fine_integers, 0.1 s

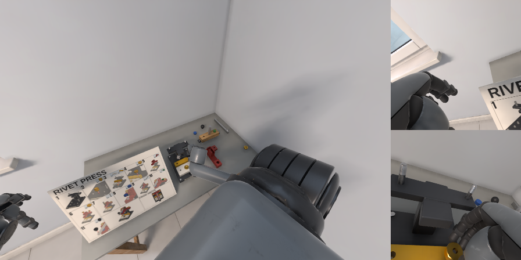R 446 -334 842, 13 13 -98, 73 -69 1, 25, tips 15 27 123, 26 70 125, 6 68 124, -13 40 63. L 556 267 1057, 1 -2 -100, -98 -18 0, 96, tips 17 13 122, 29 -106 123, 6 -107 125, -18 -107 121. Base. Head -44 47. Camera 106 -56 1547, 49 -48 -73, -70 -71 0
44593,-33437,84213,-28160,-12118,-2645,2510,1548,2708,12299,2560,6972,12456,560,6763,12352,-1318,4024,6289,55608,26671,105742,24083,-20042,222,9600,1691,1270,12194,2906,-10600,12348,560,-10695,12458,-1799,-10696,12102,0,0,0,-7743,8140

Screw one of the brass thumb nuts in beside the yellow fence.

44565,-33496,84227,-27492,-13353,-2606,530,1848,4708,11800,2460,5972,12256,560,5963,12152,-1319,4024,6389,55667,26685,105688,24087,-20040,209,9600,1686,1263,12196,2906,-10597,12349,560,-10688,12460,-1799,-10704,12098,3,0,5,-7742,8140
